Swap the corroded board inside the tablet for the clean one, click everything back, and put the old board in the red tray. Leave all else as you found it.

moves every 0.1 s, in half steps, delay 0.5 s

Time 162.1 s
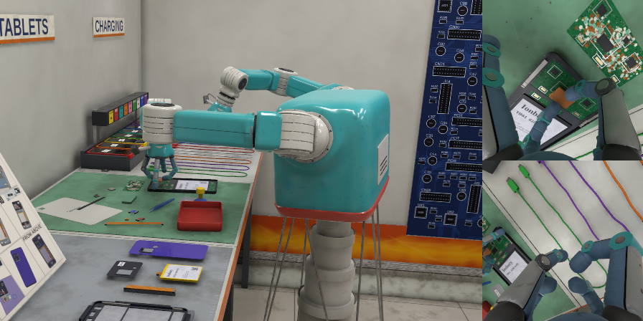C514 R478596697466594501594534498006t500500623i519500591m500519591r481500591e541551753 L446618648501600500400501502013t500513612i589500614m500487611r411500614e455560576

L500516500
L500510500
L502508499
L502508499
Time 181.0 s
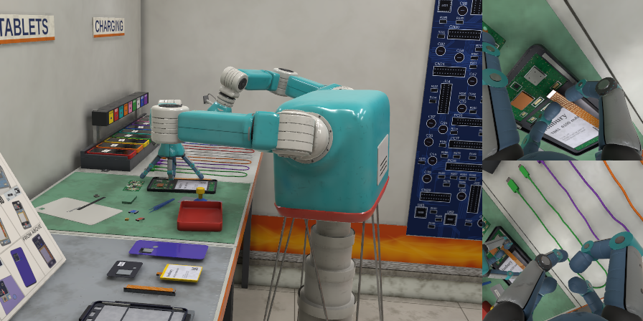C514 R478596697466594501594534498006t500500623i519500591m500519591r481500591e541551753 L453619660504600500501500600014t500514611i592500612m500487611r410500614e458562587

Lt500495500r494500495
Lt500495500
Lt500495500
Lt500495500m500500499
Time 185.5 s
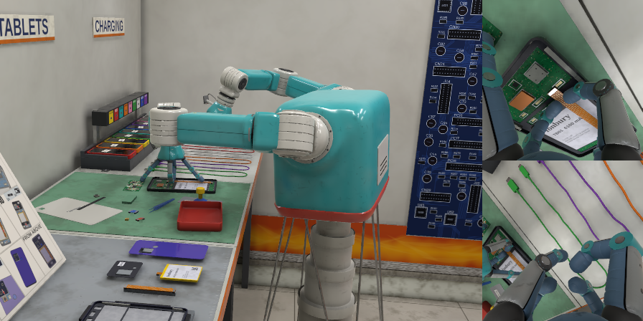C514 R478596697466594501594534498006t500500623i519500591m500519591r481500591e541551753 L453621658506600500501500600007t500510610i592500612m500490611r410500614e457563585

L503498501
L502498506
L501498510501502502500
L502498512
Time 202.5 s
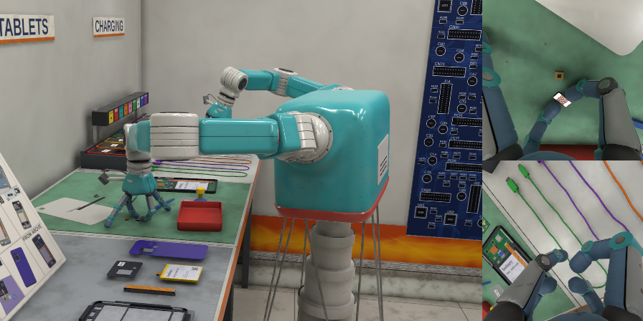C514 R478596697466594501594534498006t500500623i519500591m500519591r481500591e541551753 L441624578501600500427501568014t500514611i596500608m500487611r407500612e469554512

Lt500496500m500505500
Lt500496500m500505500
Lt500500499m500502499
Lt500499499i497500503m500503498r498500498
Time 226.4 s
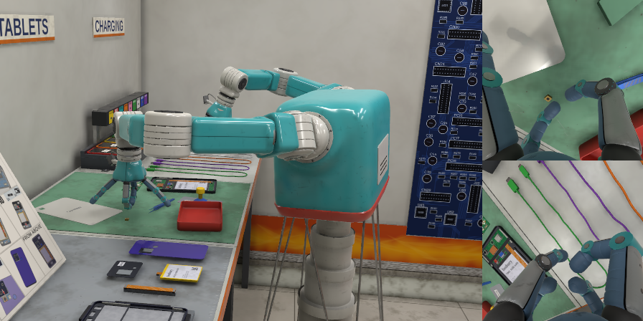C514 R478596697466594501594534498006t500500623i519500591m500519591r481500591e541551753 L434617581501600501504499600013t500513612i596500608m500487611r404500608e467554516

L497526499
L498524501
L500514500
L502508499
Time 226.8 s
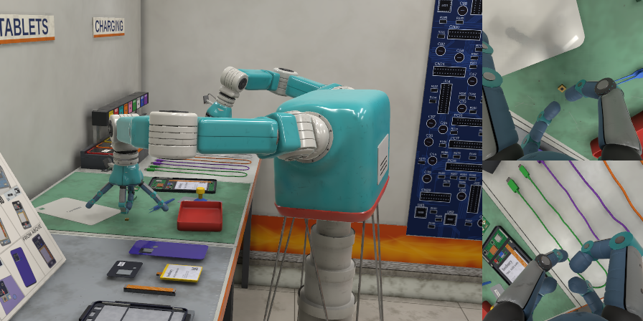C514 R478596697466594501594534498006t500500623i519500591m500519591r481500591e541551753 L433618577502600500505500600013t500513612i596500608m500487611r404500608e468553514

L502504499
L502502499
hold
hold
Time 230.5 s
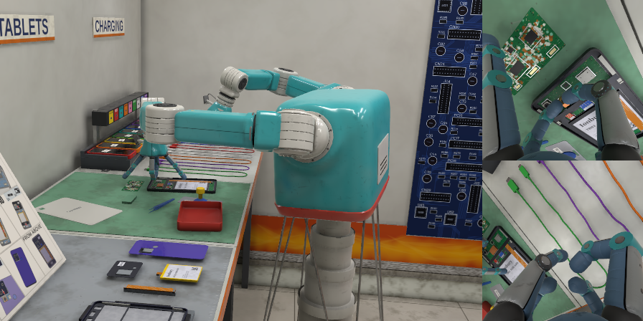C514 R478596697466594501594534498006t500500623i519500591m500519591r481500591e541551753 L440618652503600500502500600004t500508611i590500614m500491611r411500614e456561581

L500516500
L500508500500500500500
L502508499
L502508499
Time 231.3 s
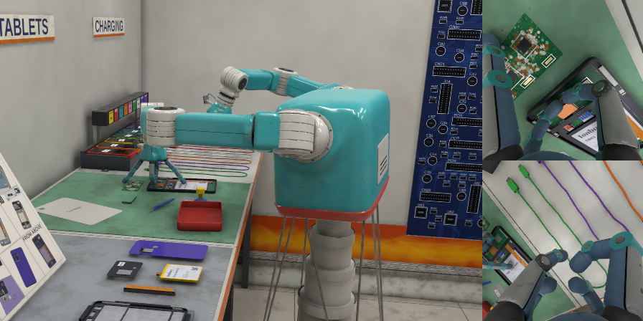C514 R478596697466594501594534498006t500500623i519500591m500519591r481500591e541551753 L440622652503600501501499600004t500509611i590500614m500491611r411500614e456563581

Lt500502500m500498500r501500501
Lt500504500m500496500
Lr501500501
L502496499i503500498
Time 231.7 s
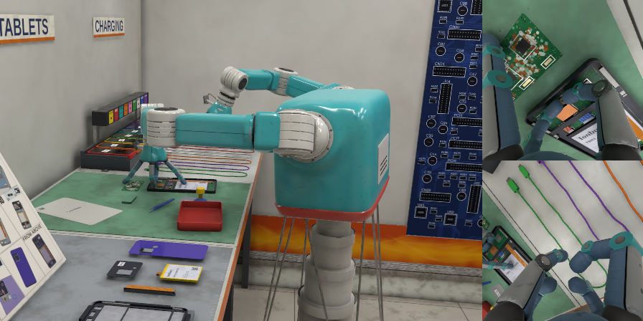C514 R478596697466594501594534498006t500500623i519500591m500519591r481500591e541551753 L440622652503600501501499600004t500509611i590500614m500491611r410500613e456563581

L502480499
L502466499i499500501
L502472499i499500501r499500499
Lt500501500i501500499r496500497
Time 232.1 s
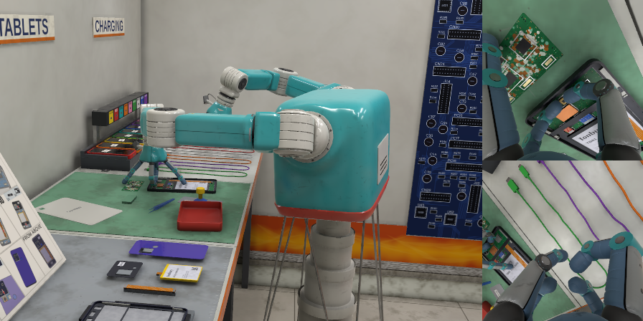C514 R478596697466594501594534498006t500500623i519500591m500519591r481500591e541551753 L440622652503600500501499600010t500512611i591500613m500488611r410500613e456563581

Li503500497r495500496
Li504500497r495500496
L505492496r497500497
L520474485
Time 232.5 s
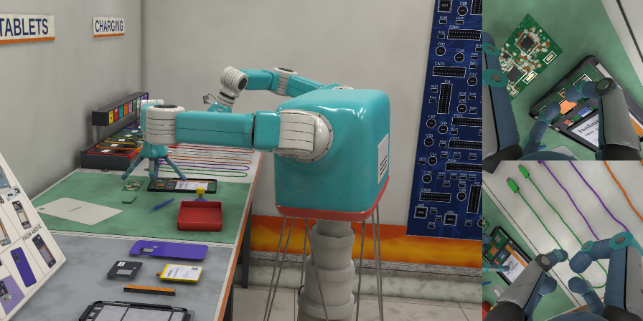C514 R478596697466594501594534498006t500500623i519500591m500519591r481500591e541551753 L440618652503600500501500600012t500513611i592500613m500487611r410500614e456561581

L533458472r498500498
L524468477i503500497r497500497
L510488492
Li503500497
hold
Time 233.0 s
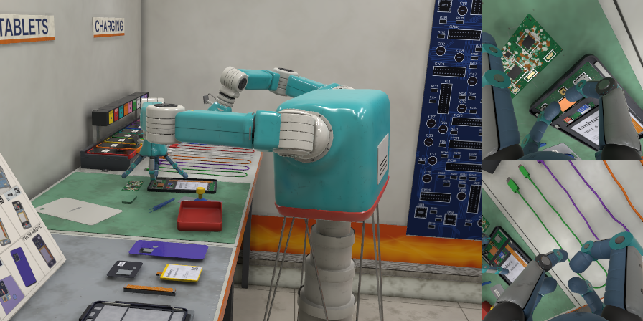C514 R478596697466594501594534498006t500500623i519500591m500519591r481500591e541551753 L441617651503600500501500600013t500514611i593500611m500487611r406500610e456560579

Lt500500501i502500498m500499501r498500498
Lt500507506i499500501m500492506r501500501
Lt500522513i492500506m500474514r508500506
Lt500542514i484500510m500455514r516500510
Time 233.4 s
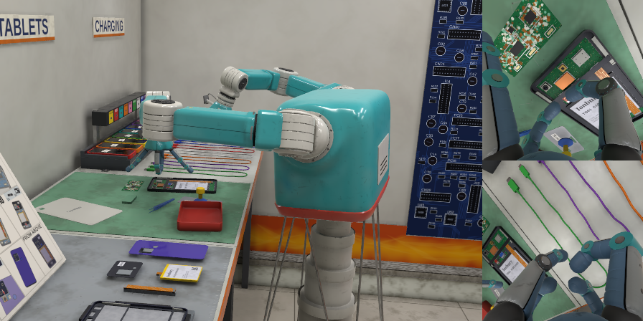C514 R478596697466594501594534498006t500500623i519500591m500519591r481500591e541551753 L444612648503600500501500600013t500514611i594500611m500487611r406500611e455558575

Lt500550508i481500511m500453508r519500511
Lt500537501m500461499
Lt500522497
Lt500509497m500489497
hold
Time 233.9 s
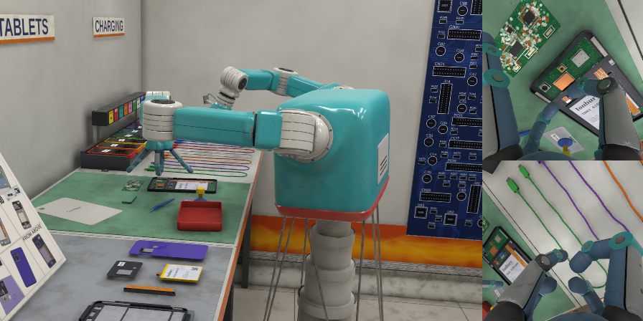C514 R478596697466594501594534498006t500500623i519500591m500519591r481500591e541551753 L444612648503600500501500600038t500526620i590500614m500474620r410500614e455558575

L502496499500498500500t500497499i495500500m500504500r505500500
L503488497500484500500t500488500i487500500m500512500r512500500
L505480496500470500500t500488500m500512500
L511478490500464500500t500489499i490500499m500511499r510500499
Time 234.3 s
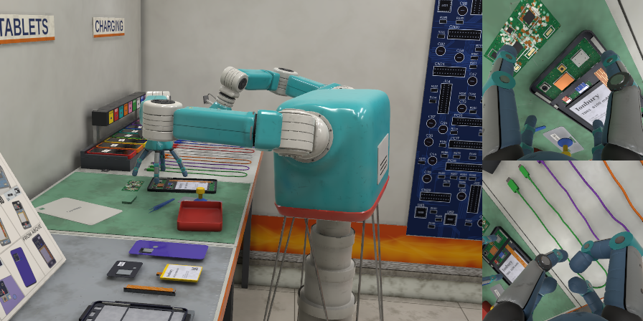C514 R478596697466594501594534498006t500500623i519500591m500519591r481500591e541551753 L444612648503600500501500600126t500570624i574500623m500430624r426500623e455558575

L518478485498464501500t500493499i490500499m500511499r510500499
L521482482498464501500t500495500i489500500m500512500r511500500
L521486480500462500500t500495500i488500500m500513500r512500500
L523490480500462500500t500495500i488500500m500513500r512500500
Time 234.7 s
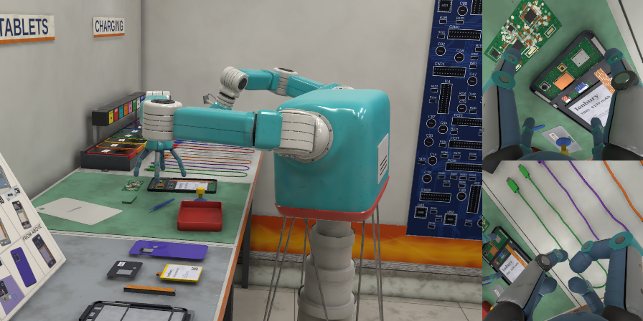C514 R478596697466594501594534498006t500500623i519500591m500519591r481500591e541551753 L445611648503600501493500600116t500565624i565500624m500436624r435500624e455557575

L524492479498464501500t500493500i488500500m500512500r512500500
L524494479498464501500t500492500i488500500m500512500r512500500
L524496479500464500500t500491500i488500500m500512500r512500500
L524498479500464500500t500491500i488500500m500512500r512500500
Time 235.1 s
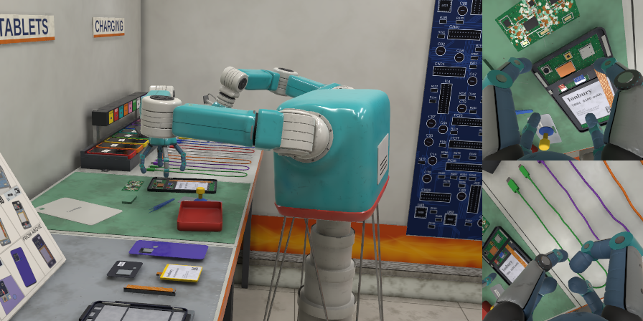C514 R478596697466594501594534498006t500500623i519500591m500519591r481500591e541551753 L448607644503600501466500594094t500556623i553500623m500449623r447500623e454555570

L523498480500464500500t500489500i488500500m500510500r512500500
L523496480500462500500t500488500i495500500m500505500r506500500e500486483
L524496479498462501500t500488500i495500500m500504500r506500500e500488483
L524496479498464501500t500491500i499500500m500501500r501500500e500494483
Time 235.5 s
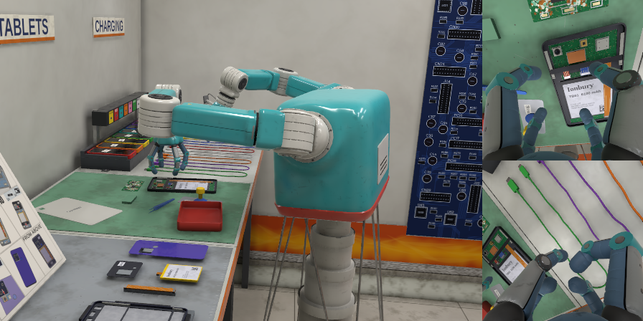C514 R478596697466594501594534498006t500500623i519500591m500519591r481500591e541551753 L453606640502600501441501581072t500548623i540500623m500462623r460500623e454554565

L524498479499464498500t500491497i483500494m500516494r517500494
L524498479499464498500t500498500i498500500m500501500r502500500
L524498479500464500500t500492498i489500496m500510496r512500496
L523496480500464500500t500482493i479500489m500521489r521500488
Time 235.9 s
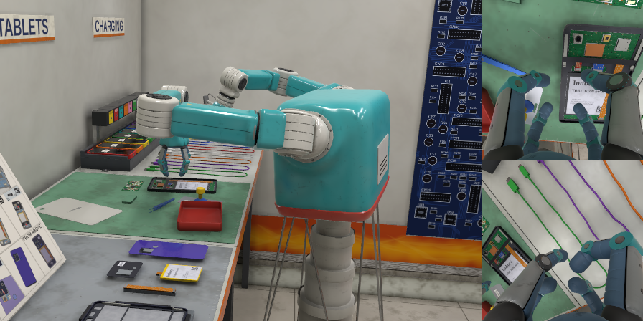C514 R478596697466594501594534498006t500500623i519500591m500519591r481500591e541551753 L458606635502600501421501561049t500535623i529500623m500473623r471500623e454552561

L523496480500462500500t500499500i500500501m500500501r499500500
L524498479498462501500t500505502i510500504m500490504r489500504
L525498481498464501500
L524496479500464500500
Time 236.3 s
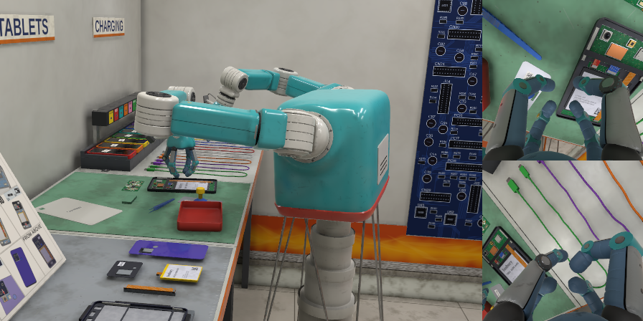C514 R478596697466594501594534498006t500500623i519500591m500519591r481500591e541551753 L463606631502600501407502537033t500527622i521500621m500480621r480500621e454551557

L524496479500464500500
L524498479500464500500
L523498480498464501500
L523498480497464499500
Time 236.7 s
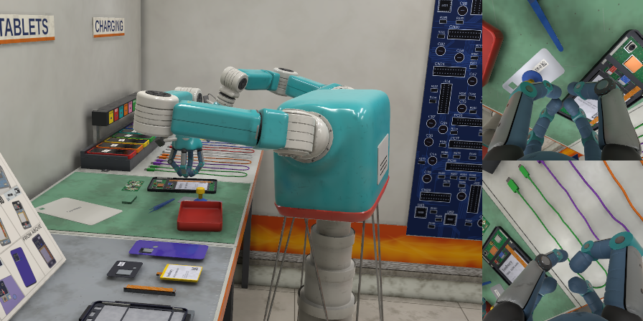C514 R478596697466594501594534498006t500500623i519500591m500519591r481500591e541551753 L468606626501600500400501509027t500523622i518500621m500482621r481500621e454550553

L524496479499464498500
L519496483500462500500
L513498489500466500500
L509498495500480500500
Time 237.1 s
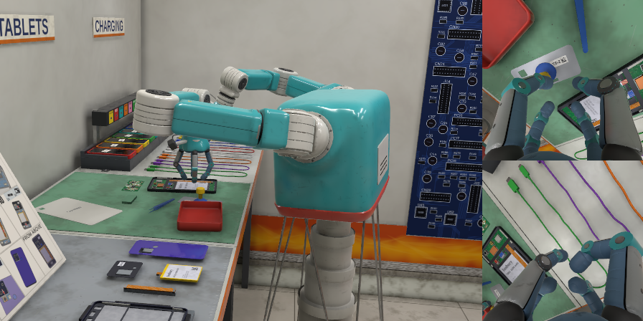C514 R478596697466594501594534498006t500500623i519500591m500519591r481500591e541551753 L473606621501600501402501482037t500526623i525500623m500475623r474500623e455549550

hold
hold
L500498500500500500500
hold
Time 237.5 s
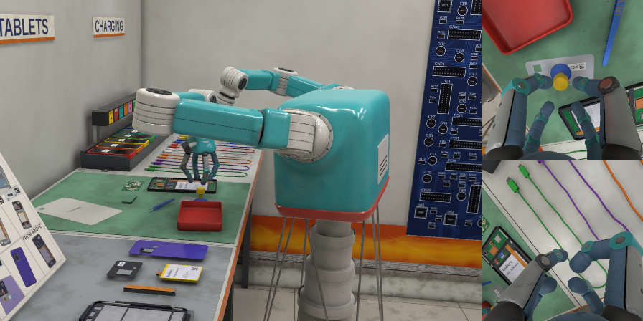C514 R478596697466594501594534498006t500500623i519500591m500519591r481500591e541551753 L477606617501600500411501455037t500526623i525500623m500475623r474500623e455548547

L502498499
L502506499
L500522500e499508503
L497530499t500496500i495500500m500504500r505500500
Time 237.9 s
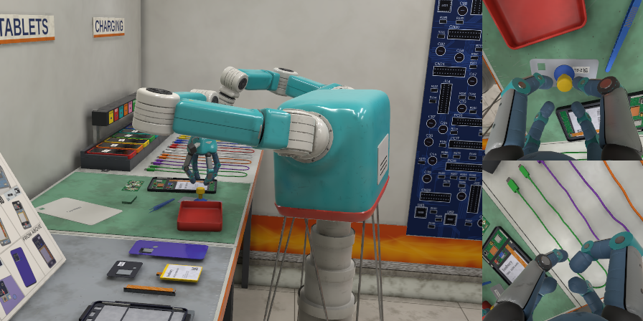C514 R478596697466594501594534498006t500500623i519500591m500519591r481500591e541551753 L478606617501600500413501450037t500526623i525500623m500475623r474500623e455548547

L497526499
L502518499i495500500m500505500r505500500
L502508499t500496500i495500500m500505500r505500500
L502502499t500496500i495500500m500505500r505500500
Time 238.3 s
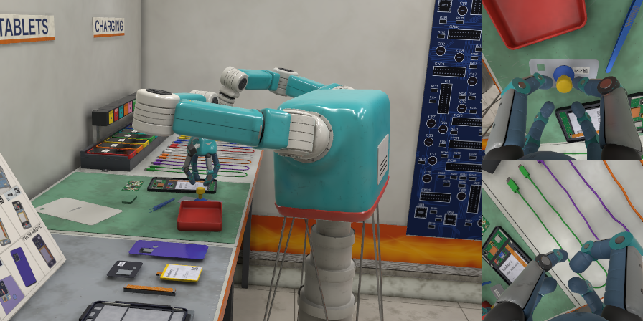C514 R478596697466594501594534498006t500500623i519500591m500519591r481500591e541551753 L477609617501600500414501450037t500526623i525500623m500475623r474500623e455549547

Li495500500m500505500r505500500
Lt500496501i494500500m500505500r506500500
Lt500496501i494500500m500505500r503500500
L502488499t500498500i499500499m500500499r500500499
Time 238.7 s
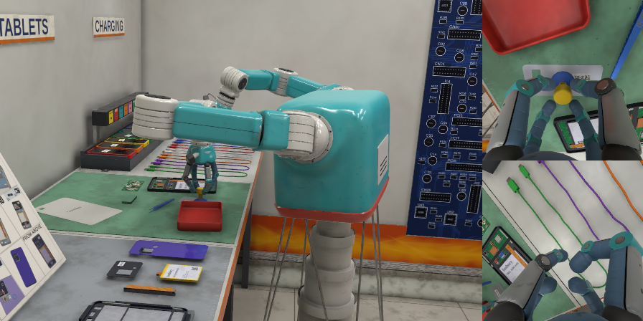C514 R478596697466594501594534498006t500500623i519500591m500519591r481500591e541551753 L477614617501600500413501450029t500521623i520500623m500479623r479500623e455551547

L502472499t500487492i479500487m500520488r522500487
L502468499t500474481i463500469m500537470r538500469
Lt500467471i456500453m500544454r545500453
Lt500468473i458500455m500542456r544500454
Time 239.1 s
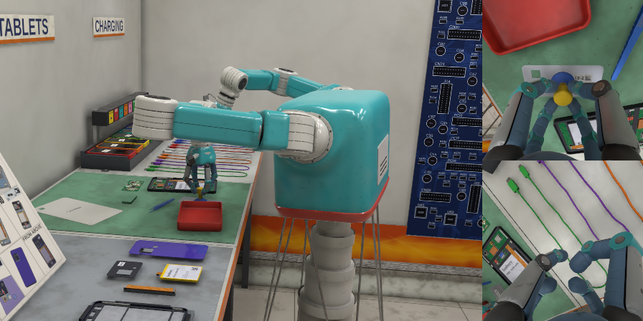C514 R478596697466594501594534498006t500500623i519500591m500519591r481500591e541551753 L477614617501600500413501450021t500518624i517500624m500483624r483500624e455551547

Lt500470474i459500457m500541457r543500455
Lt500472476i460500459m500540458r542500456
L498494505500508500500t500473477r540500458
L489490512500522500500
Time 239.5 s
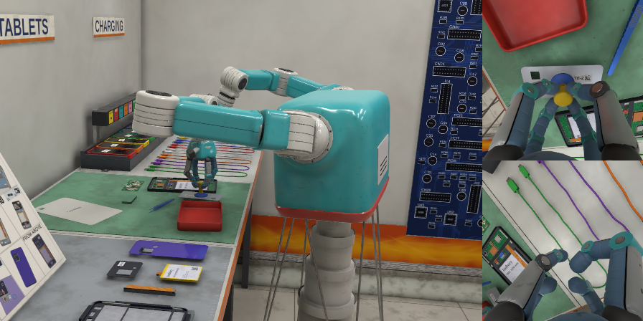C514 R478596697466594501594534498006t500500623i519500591m500519591r481500591e541551753 L477609617501600500413501450015t500514621i513500622m500486622r485500622e455549547

L480490522500532500500
L474492528500534500500
L471494531500534500500
L469496534501536502500
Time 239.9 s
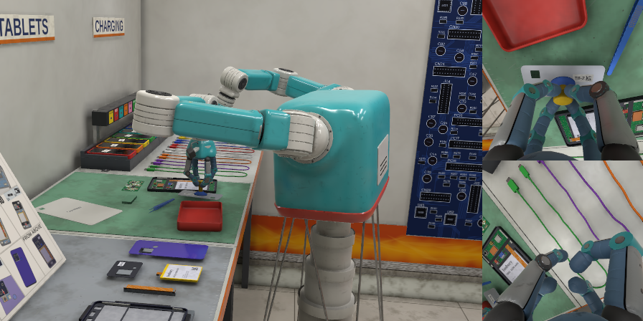C514 R478596697466594501594534498006t500500623i519500591m500519591r481500591e541551753 L477609617501600500412501452011t500512620i512500621m500488621r488500621e455549547

L469496534501536502500
L469496534500534500500
L469498534500534500500
L469498532501534502500
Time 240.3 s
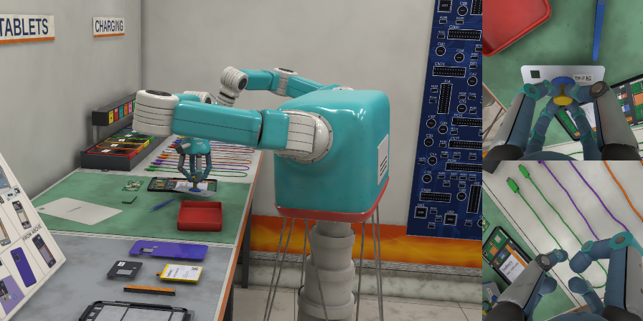C514 R478596697466594501594534498006t500500623i519500591m500519591r481500591e541551753 L471608623502600500403502475011t500512620i512500621m500488621r488500621e454550552

L471496531501534502500
L471496533500536500500
L469496534502536499500
L469498532503534501500
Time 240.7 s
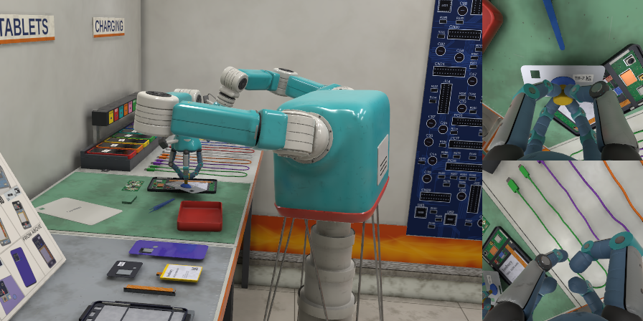C514 R478596697466594501594534498006t500500623i519500591m500519591r481500591e541551753 L464608631502600499400502502011t500512620i512500621m500488621r488500621e454551559

L469498532501534502500
L471496533500536500500
L471494533500536500500
L469494532500534500500
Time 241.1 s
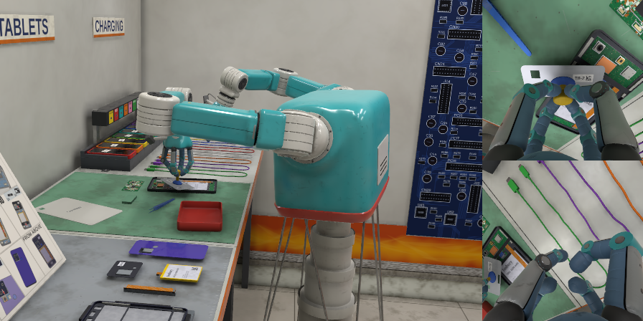C514 R478596697466594501594534498006t500500623i519500591m500519591r481500591e541551753 L457608639502600500404502528011t500512620i512500621m500488621r488500621e454553566

L474496528501534502500
L480496522501534502500
L488496515500528500500
L496496506
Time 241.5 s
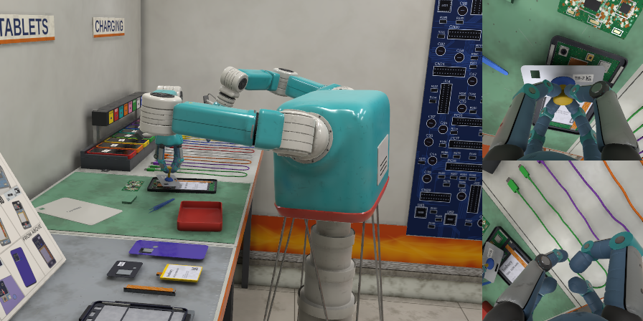C514 R478596697466594501594534498006t500500623i519500591m500519591r481500591e541551753 L450608646501600500415501553011t500512620i512500621m500488621r488500621e455554573

hold
L502496499503500501500
hold
hold
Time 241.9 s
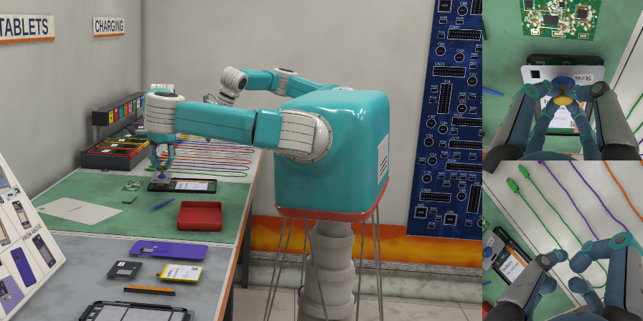C514 R478596697466594501594534498006t500500623i519500591m500519591r481500591e541551753 L445608651501600499430501572011t500512620i512500621m500488621r488500621e456554579

L501510497498496501500
L501520497497494499500
L502520499t500473478i461499459m500540458r540499457
L502514499
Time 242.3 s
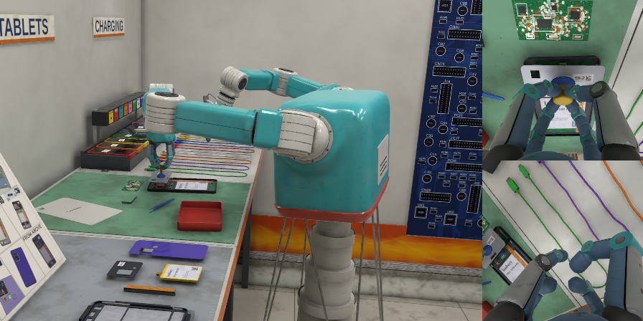C514 R478596697466594501594534498006t500500623i519500591m500519591r481500591e541551753 L445607652501600500431501573011t500512620i512500621m500488621r488500621e456554579

L502510499
L502508499
L502508499
L501508497503500501500
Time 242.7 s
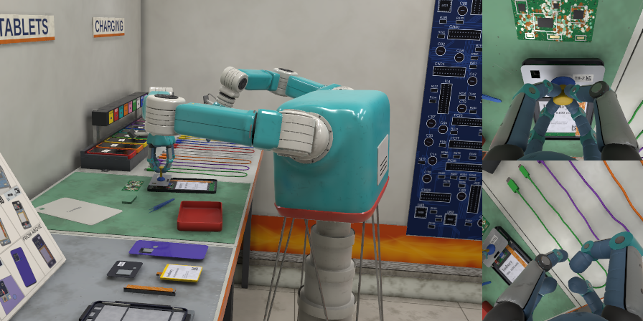C514 R478596697466594501594534498006t500500623i519500591m500519591r481500591e541551753 L445611652501600499429502571011t500512620i512500621m500488621r488500621e456556580

L501508496515500501500
L500508494530500500500i461499460r540499458
L501506489536500500500
L501506489536500500500
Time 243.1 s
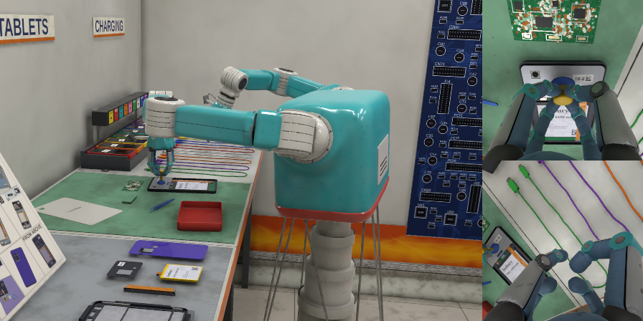C514 R478596697466594501594534498006t500500623i519500591m500519591r481500591e541551753 L445613652501600499429502571011t500512620i512500621m500488621r488500621e456557580

L501508489536500500500i461499461m500539460r540499457
L501508489539500501500i461499462r540499457
L500508487539500501500
L500510487538500500500t500472477i461499463m500538462r541499456
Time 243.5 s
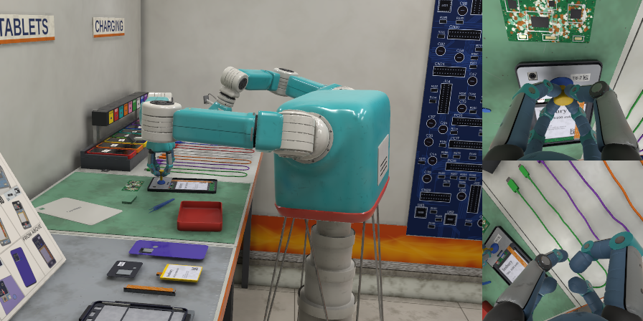C514 R478596697466594501594534498006t500500623i519500591m500519591r481500591e541551753 L445613651501598518429488570011t500513620i511500620m500488620r488500621e454559569

L499510485538500500500
L502512487540500499500
L502514487538500500500
L502516487536500500500e521536444
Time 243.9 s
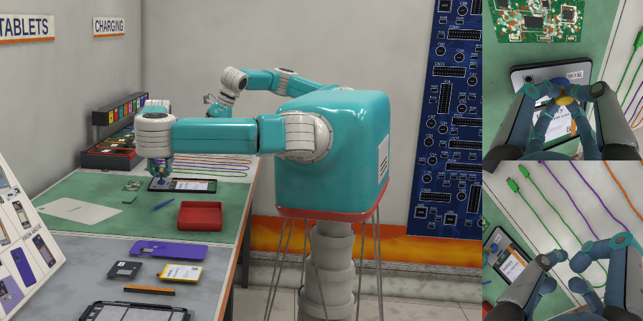C514 R478596697466594501594534498006t500500623i519500591m500519591r481500591e541551753 L445612650501590544429470564011t500513621i511500620m500489619r487500622e453565554

L502520493523500500500e515526465
L502524499e507520491
L501524502
L501522502t500471475i461500459r540500457
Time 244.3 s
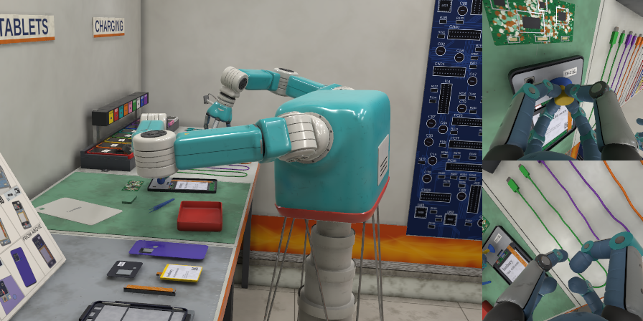C514 R478596696466594501594534498006t500500623i519500591m500519591r481500591e541551753 L445612647501574567429453553011t500513621i511500620m500489619r488500621e457573539

L503514501
L503502501495500498500
L501480504482500498500
L499460504472500499500t500472477m500539460r540500458
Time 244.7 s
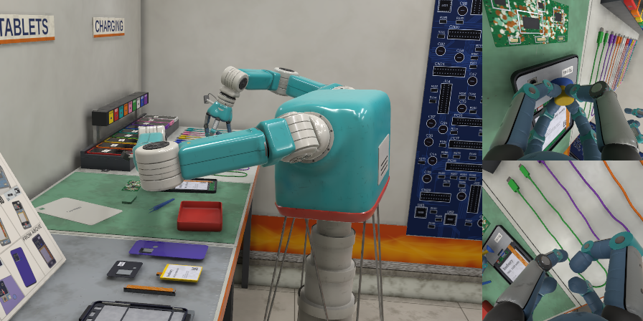C514 R478596696466594501594534498006t500500623i519500591m500519591r481500591e541551753 L445612646500566575429447547011t500513620i511500620m500489619r488500621e459575534

L501464504479500501500
hold
hold
hold
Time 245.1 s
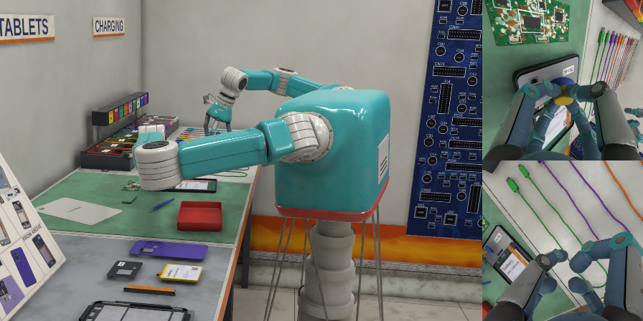C514 R478596697466594501594534498006t500500623i519500591m500519591r481500591e541551753 L445611646501570571429451550011t500512620i512500620m500488620r488500621e458573536

L483496476490496497500
L462496452480492496500
L447496434475490496500
L440498423475488496500
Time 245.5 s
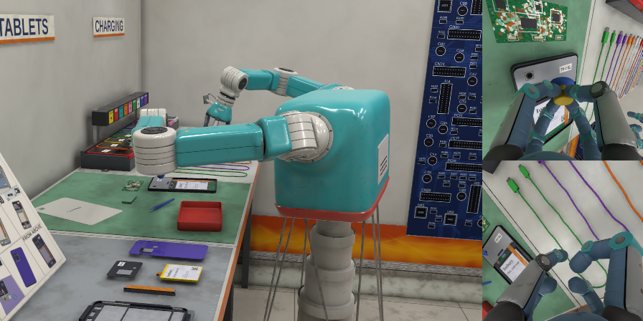C514 R478596697466594501594534498006t500500623i519500591m500519591r481500591e541551753 L445607647501577564429455554011t500513620i512500620m500488620r488500621e456568540

L434498419475488496500m500539459
L433498417473490496500
L436498418473490496500
L436498418475490496500
